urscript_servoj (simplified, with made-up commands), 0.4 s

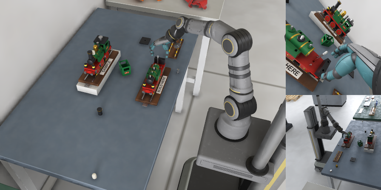R joints 47 17 7 97 33 43 -62, 471 -252 127, 0 0 -100, 100 1 0, 61, tips 13 3 104, 20 76 105, 5 76 105. Torso joints 465. Base. Camera 183 844 1061, 22 -64 -74, -95 -32 -1
servoj([0.8272, 0.2900, 0.1269, 1.6912, 0.5785, 0.7436, -1.0768])
rq_move(63)
set_thumb([0.013, 0.003, 0.104])
set_index([0.020, 0.076, 0.105])
set_middle([0.005, 0.076, 0.105])
set_torso([0.465])
set_base([0.000, 0.000, 0.0000])

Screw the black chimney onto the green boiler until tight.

servoj([0.7149, 0.2305, 0.1516, 1.6249, 0.4845, 0.8191, -0.9113])
set_thumb([0.013, 0.002, 0.104])
set_index([0.020, 0.075, 0.105])
